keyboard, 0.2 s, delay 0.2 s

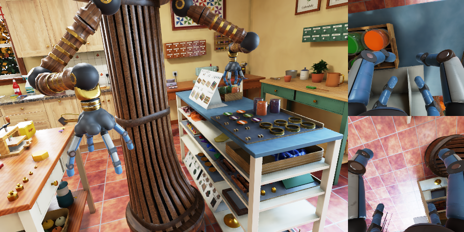R -279 350 633, 0 100 0, 73 0 68, 195, tips 0 -110 179, 109 0 179, 0 109 179, -109 0 179. L 461 344 1700, 1 100 1, 79 0 -61, 75, tips 0 47 179, 47 0 179, 0 -47 179, -47 0 179. Base. Camera 505, -3 33 94, 100 9 0

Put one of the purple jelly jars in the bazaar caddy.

L> d15 r4 s51 e2
